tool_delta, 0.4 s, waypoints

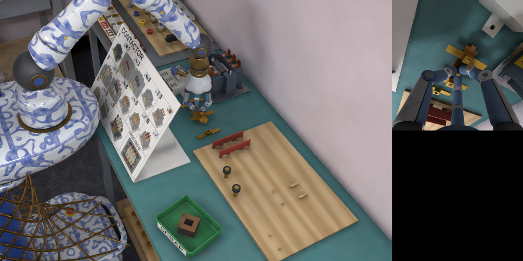R 51 1120 1164, 0 100 -1, 87 1 49, 7, tips 0 -11 147, 10 6 147, -11 6 147. Base. Camera 2006, 3 73 68, 100 -4 0

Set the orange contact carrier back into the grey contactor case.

R500499494498500500493t500506498i492496497m508496497 B500500500
